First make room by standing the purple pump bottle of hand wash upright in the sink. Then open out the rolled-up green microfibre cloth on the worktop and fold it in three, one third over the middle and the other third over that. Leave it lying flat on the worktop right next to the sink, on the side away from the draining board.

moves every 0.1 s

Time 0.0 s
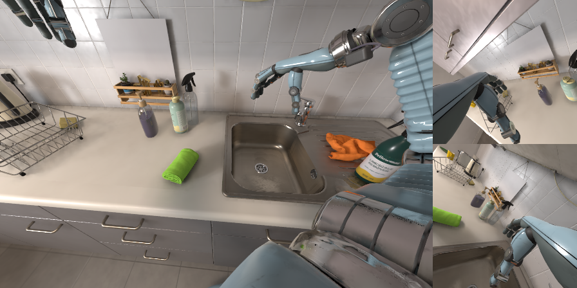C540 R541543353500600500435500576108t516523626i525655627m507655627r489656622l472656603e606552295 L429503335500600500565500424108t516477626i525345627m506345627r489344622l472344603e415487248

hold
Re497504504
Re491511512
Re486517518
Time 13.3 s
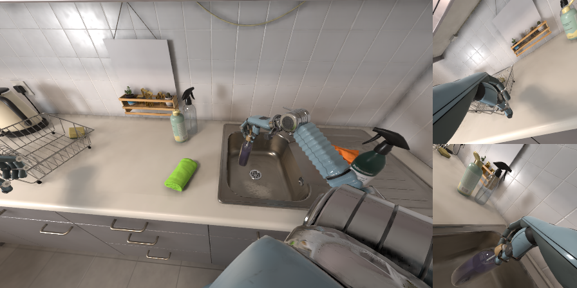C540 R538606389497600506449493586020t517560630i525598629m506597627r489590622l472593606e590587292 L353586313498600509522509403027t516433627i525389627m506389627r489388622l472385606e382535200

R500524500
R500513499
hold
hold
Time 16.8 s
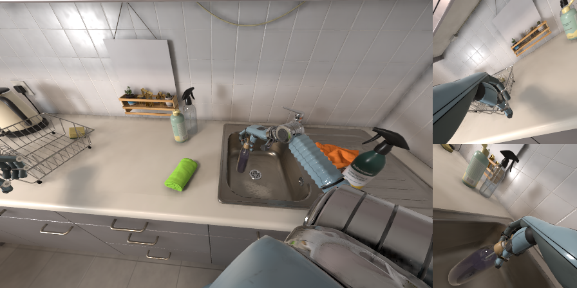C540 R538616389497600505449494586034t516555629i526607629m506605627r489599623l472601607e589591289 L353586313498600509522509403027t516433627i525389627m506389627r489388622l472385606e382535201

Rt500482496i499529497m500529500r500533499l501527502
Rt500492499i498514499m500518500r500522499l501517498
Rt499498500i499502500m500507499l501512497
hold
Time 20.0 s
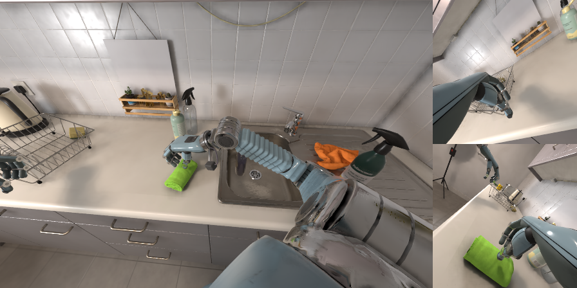C540 R465600342494600502406494534021t516571627i525608627m506608627r489609622l472612606e570587315 L353586313498600509522509403027t516433627i525389627m506389627r489388622l472385606e382535201

hold
hold
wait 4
R500506501500500501500
R500512501
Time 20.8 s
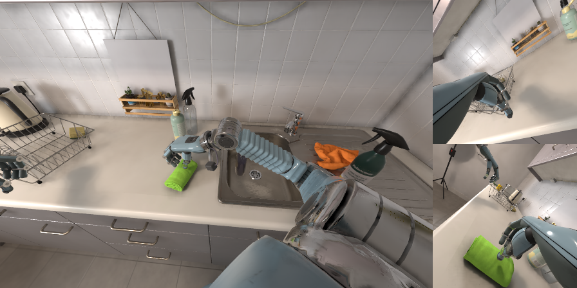C540 R465601342493600502406493534021t516570627i525608627m506608627r489609622l472612606e571588314 L353586313498600509522509403027t516433627i525389627m506389627r489388622l472385606e382535201

R500514501
R500514500
R500513499
R500510500
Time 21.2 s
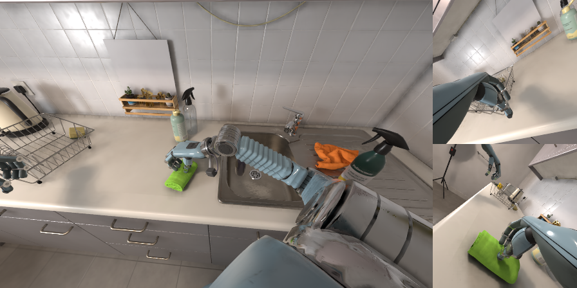C540 R465607342493600502406493534021t516570627i525608627m506608627r489609622l472612606e572590311 L353586313498600509522509403027t516433627i525389627m506389627r489388622l472385606e382535201

R500506500
hold
hold
Rt500507499i500495500m500495500r500495500l501495500
Rt500510499
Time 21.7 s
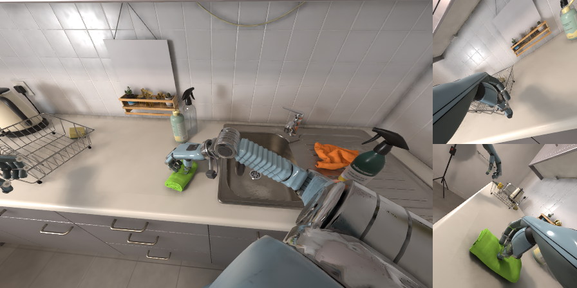C540 R465609342493600502406493534020t516571627i525608627m506608627r489609622l472612606e572591310 L353586313498600509522509403027t516433627i525389627m506389627r489388622l472385606e382535201

Ri500495500m500495500r500495500l500495500
Rt500504499i500495500m500495500r500495500l500495500
Rt500504499i500495500m500495500r500495500l500495500
Rt500505498i500495500m500495500r500495500l500495500
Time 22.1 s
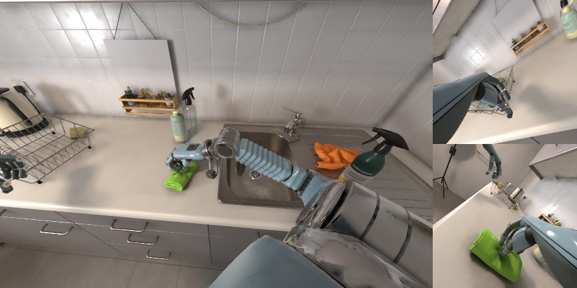C540 R465609342493600502406493534005t516579626i525601627m506600627r489601623l473604606e572591310 L353586313498600509522509403027t516433627i525389627m506389627r489388622l472385606e382535201

Ri500494500m500495500r500495500l500495500
Ri500494500m500495500r500495500l500495500
Rt500498501i499494500m500495500r500495500l500495500
Rt500498501i499498500m500495500r500495500l500495500
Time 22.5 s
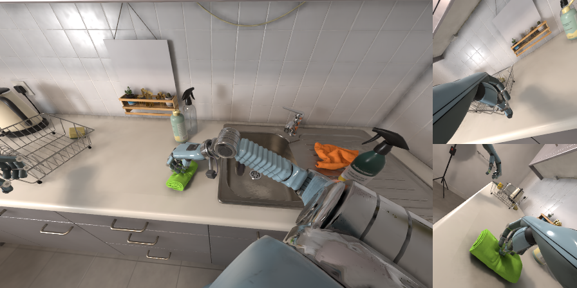C540 R465608342493600502406493534000t516581625i526597628m506597628r489596622l472598606e572591310 L353586313498600509522509403027t516433627i525389627m506389627r489388622l472385606e382535201

Rm500495499r500495500l500495500
Rm500494499
Rt501505498i500497499m500499499
Rt501511496i499493497m500498498
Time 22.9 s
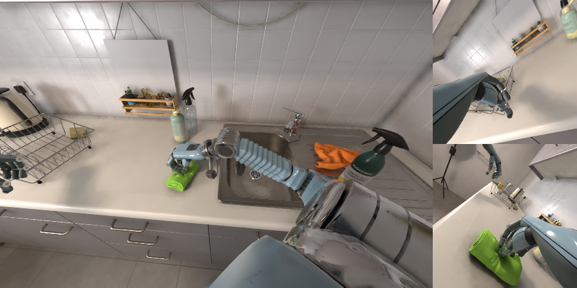C540 R465608342493600502406493534000t516578627i525596628m507594628r489591623l472593606e572591310 L353586313498600509522509403027t516433627i525389627m506389627r489388622l472385606e382535201

Rt501516494i498491497m499496498
Rt501515494i498491497
Ri498491497
Rm500494498
hold
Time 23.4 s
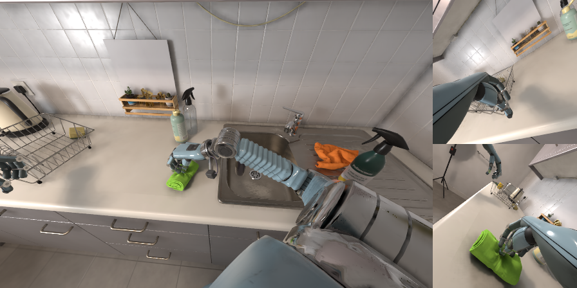C540 R465608342493600502406493534000t516581626i525595627m506595628r489591623l472593606e572591310 L353586313498600509522509403027t516433627i525389627m506389627r489388622l472385606e382535201

hold
R500491500
R500481500
R500469500e494492513
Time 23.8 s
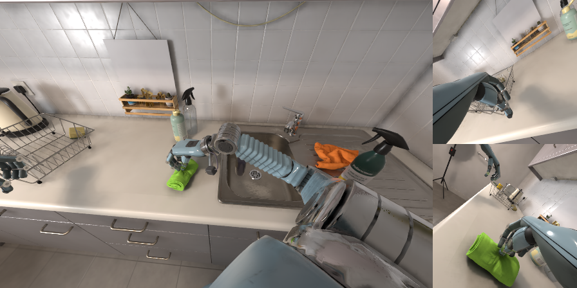C540 R465605342493600502406493534000t516581626i525595627m507595628r489590622l472593606e571589312 L353586313498600509522509403027t516433627i525389627m506389627r489388622l472385606e382535201

R497459499500501500500e489488520
R489456496500504500500
R480457493500507499500
R469466490499512499500
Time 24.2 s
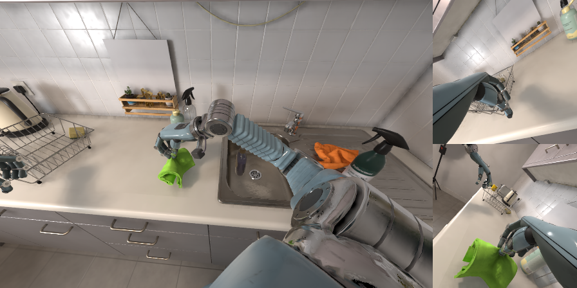C540 R459584340494600503409494542000t516581626i525594627m507595628r489590622l472593606e562583323 L353586313498600509522509403027t516433627i525389627m506389627r489388622l472385606e382535201

R461476488499515499500
R456483486499516498500
R455487485499517498500
R455488485499517499500
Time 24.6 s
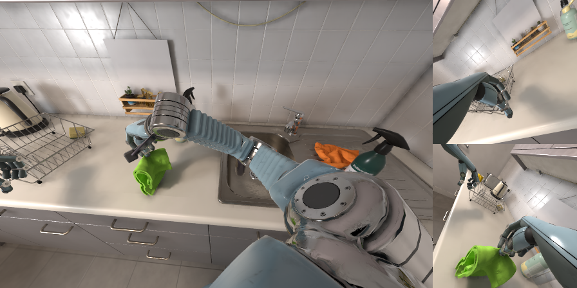C540 R440577334497600502423497564000t516581626i525594627m507595628r489590622l472593606e531578333 L353586313498600509522509403027t516433627i525389627m506389627r489388622l472385606e382535201

R456488486499517499500
R458489486499516499500
R462490487499514499500
R472492490500510499500e463479494
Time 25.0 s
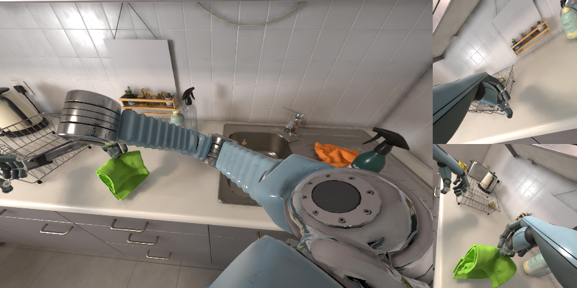C540 R422573328500600500440500580000t515582626i525594627m507595628r489590622l472593606e502571329 L353586313498600509522509403027t516433627i525389627m506389627r489388622l472385606e382535201

R482495494500506500500e481477502
R492498498500503501500e493485503
L501499500
hold
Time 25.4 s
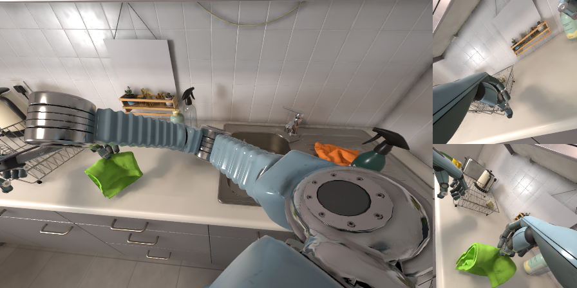C540 R418572327500600501444499583000t515582626i525594627m507595628r489590622l472593606e496565330 L353586313498600509522509403027t516433627i525389627m506389627r489388622l472385606e382535201

hold
hold
hold
hold
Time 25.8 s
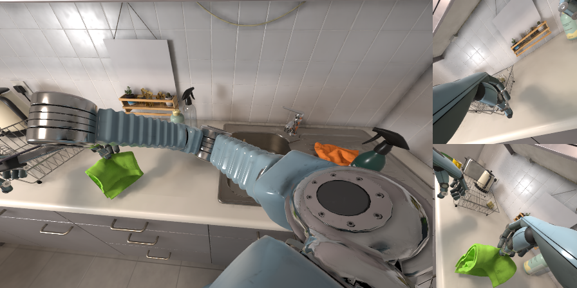C540 R419572327499600500443499582000t515582626i525594627m507595628r489590622l472593606e496565330 L353586313498600509522509403027t516433627i525389627m506389627r489388622l472385606e382535201

hold
hold
hold
hold
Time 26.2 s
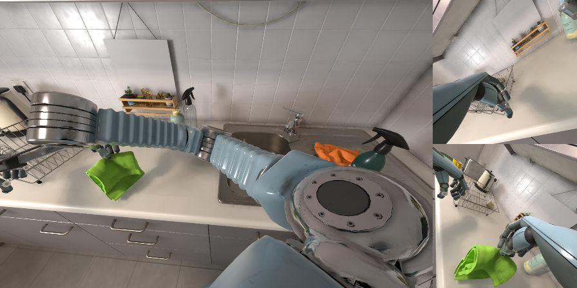C540 R419572327499600500443499582000t515582626i525594627m507595628r489590622l472593606e496565330 L353586313498600509522509403027t516433627i525389627m506389627r489388622l472385606e382535201

hold
hold
hold
hold
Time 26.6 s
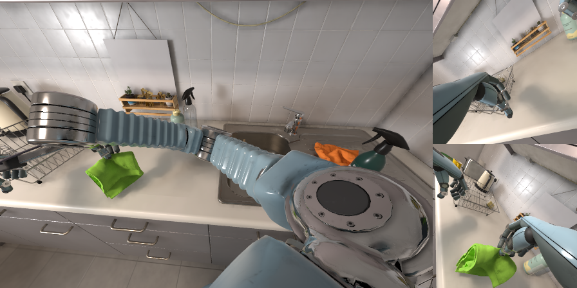C540 R419572327499600500443499582000t515582626i525594627m507595628r489590622l472593606e497565330 L353586313498600509522509403027t516433627i525389627m506389627r489388622l472385606e382535201

hold
hold
hold
hold
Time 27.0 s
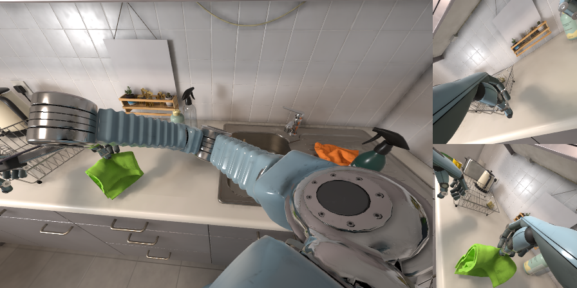C540 R419572327499600500443499582000t515582626i525594627m507595628r489590622l472593606e496565330 L353586313498600509522509403027t516433627i525389627m506389627r489388622l472385606e382535201

hold
hold
hold
hold
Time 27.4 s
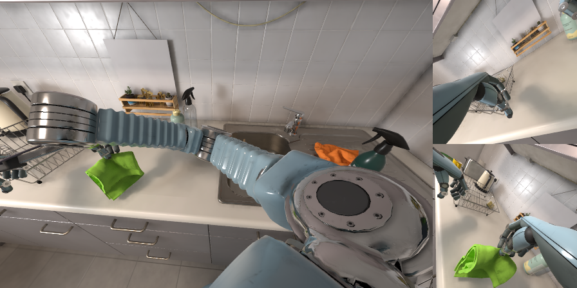C540 R419572327499600500443499582000t515582626i525594627m507595628r489590622l472593606e496565330 L353586313498600509522509403027t516433627i525389627m506389627r489388622l472385606e382535201

hold
hold
hold
hold
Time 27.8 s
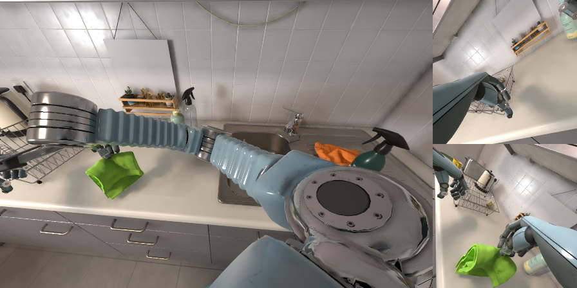C540 R419572327499600500443499582000t515582626i525594627m507595628r489590622l472593606e496565330 L353586313498600509522509403027t516433627i525389627m506389627r489388622l472385606e382535201

hold
hold
hold
hold
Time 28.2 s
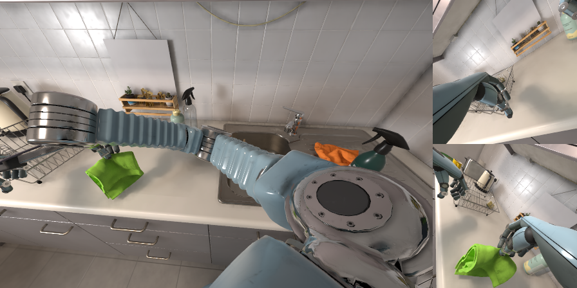C540 R419572327499600500443499582000t515582626i525594627m507595628r489590622l472593606e496565330 L353586313498600509522509403027t516433627i525389627m506389627r489388622l472385606e382535201

hold
hold
hold
hold
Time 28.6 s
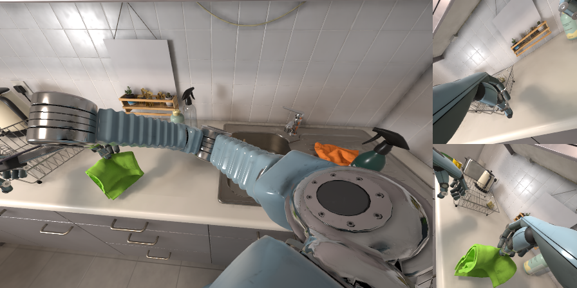C540 R419572327499600500443499582000t515582626i525594627m507595628r489590622l472593606e496565330 L353586313498600509522509403027t516433627i525389627m506389627r489388622l472385606e382535201

R497507504
R494516510
R489527517
R485534522
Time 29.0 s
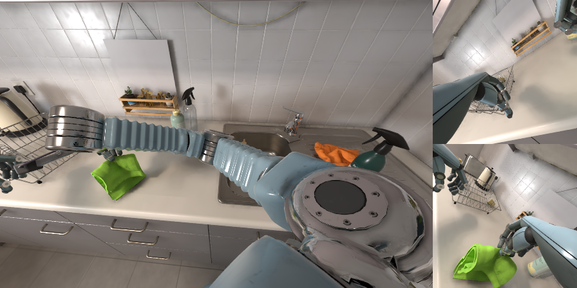C540 R415581333500600500443500582000t515582626i525594627m507595628r489590622l472593606e498568330 L353586312498600509522509403027t516433627i525389627m506389627r489388622l472385606e382535201

R483536526
R481534528500500500500
R479529530
R479525531
